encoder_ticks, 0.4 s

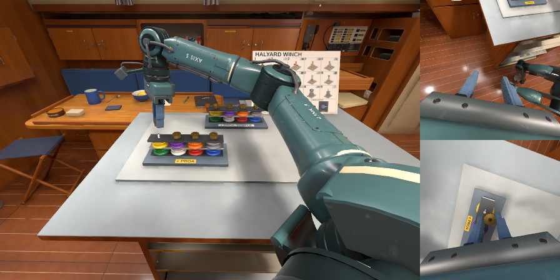R joints 102 39 -85 71 -79 100 -45, 556 -239 127, 3 13 -99, 98 -17 0, 25. L joints 128 77 -105 108 -55 78 -35, 419 280 172, 22 -55 -81, -93 -37 0, 50. Torso joints 251. Base. Head -40 33. Camera 97 -57 369, 64 -54 -55, -64 -77 0
3212,2491,1084,2856,1144,3184,1531,25,3500,2927,848,3278,1426,2935,1650,50,251,0,0,2048,1593,2428

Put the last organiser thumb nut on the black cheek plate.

3202,2503,1089,2903,1152,3173,1545,0,3500,2927,848,3279,1425,2935,1650,50,251,0,0,2048,1593,2428
